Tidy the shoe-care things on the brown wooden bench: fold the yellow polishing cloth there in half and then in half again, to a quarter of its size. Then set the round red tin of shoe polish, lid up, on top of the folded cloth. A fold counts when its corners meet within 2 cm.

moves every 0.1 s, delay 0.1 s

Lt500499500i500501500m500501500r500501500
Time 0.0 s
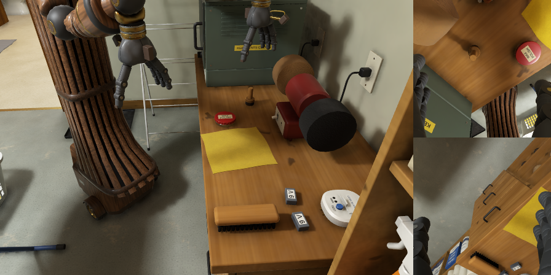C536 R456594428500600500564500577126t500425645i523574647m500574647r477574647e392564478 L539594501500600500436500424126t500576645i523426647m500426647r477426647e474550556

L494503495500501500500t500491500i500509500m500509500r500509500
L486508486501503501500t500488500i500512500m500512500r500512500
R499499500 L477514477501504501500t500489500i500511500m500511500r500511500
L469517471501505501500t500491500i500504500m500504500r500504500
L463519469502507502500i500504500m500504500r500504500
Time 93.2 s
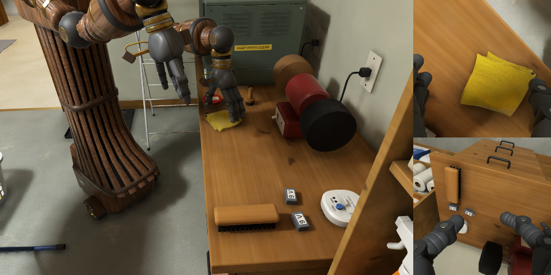C536 R485583404529594481470528591044t500469645i523602629m500530647r477603629e407565463 L509633469500599483431513571125t500571647i523425646m500429647r477425646e453585544

hold
Rt500493502i500496503m500507501r500496503
Rt500479504i500487509m500521503r500487509
Rt500465502i500478514m500533502r500479514
Rt500466499i500477513m500532499r500477513
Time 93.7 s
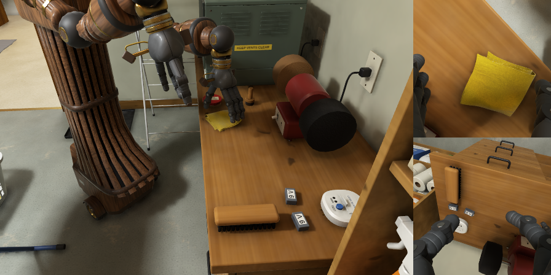C536 R485583404529594481470528591068t500458648i523594635m500543649r477594635e407565463 L509633469500599483431513571126t500576645i523425646m500426647r477426646e453585544

Rt500473496i500483509m500523497r500483509
Rm500514497
hold
Rt500496499
hold
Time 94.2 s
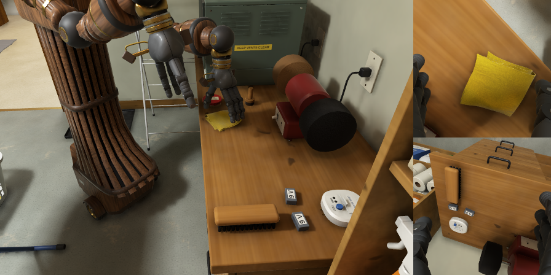C536 R485583404529594481470528591126t500427645i523574646m500573647r477575647e407565463 L509633469500599483431513571126t500576645i523425646m500426647r477426646e453585544

R500501501500501500500 L501499501
R503510506503505501500 L505495503501502497500
R506522513506510502500 L511491505502505493500
R508531520508515502500 L516489505504510490500
R509538525510518503500 L519490506507516489500
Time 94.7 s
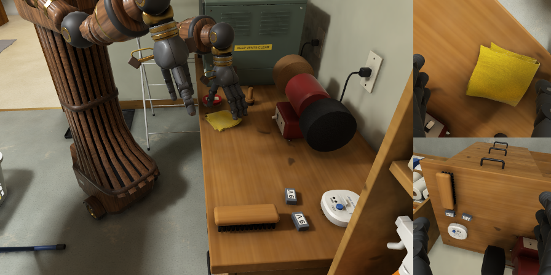C536 R487590408525595484479521595126t500424645i523574646m500573647r477574647e408565465 L513631471506599485436516576126t500576645i523425646m500426647r477426646e453585543

R508540527510520504500 L519491504510521489500
R507539529510520504500 L517494503513525490500
R505538530509519505500 L515496502514529493500
R504537530508519505500 L513499502514532495500
R503535531507519505500 L512503503513533497500
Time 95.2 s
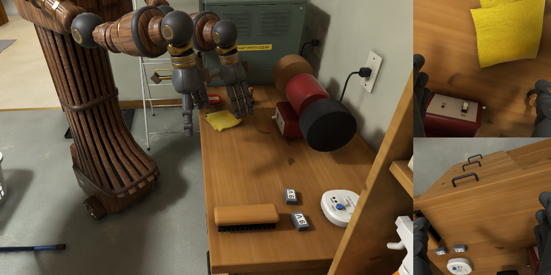C536 R490612424512599495516503599126t500424645i523574646m500573647r477574647e411568472 L523628473520598500481503598126t500576645i523425646m500426647r477426646e457578540

R501534532506518506500 L510506504512533499500
R500534534505518507500 L509510505510533501500
R499534535505519507500 L506514505507532503500
R498533536504519507500 L504519505501529505500
R496531536504518507500 L503522505497525506500
